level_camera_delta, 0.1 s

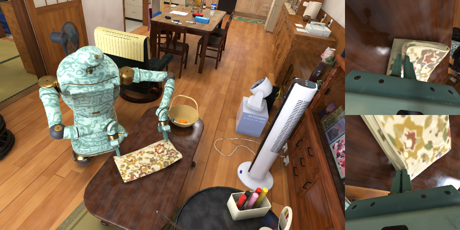R -265 1088 917, 24 92 -32, 25 -38 -89, 3. L 46 1087 1077, 20 91 -37, 42 -42 -80, 7. Camera 1598, 5 62 78, 100 -9 0

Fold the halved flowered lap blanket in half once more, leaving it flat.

R500501500500500500540 L501501500500500500540
